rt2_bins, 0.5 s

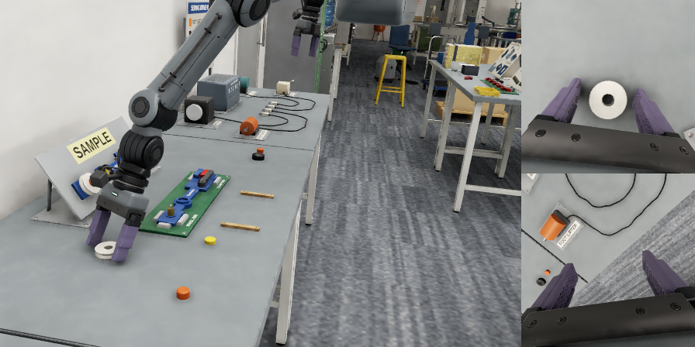R 339 -409 306, 8 3 -100, -38 -92 -6, 94. L 321 773 17, 12 41 -90, 96 -28 0, 76. Base. Camera -288 1481 508, 36 -87 -33, -92 -40 6

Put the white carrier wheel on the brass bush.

0 128 128 128 128 128 128 0 128 128 128 128 128 128 158 128 128 128
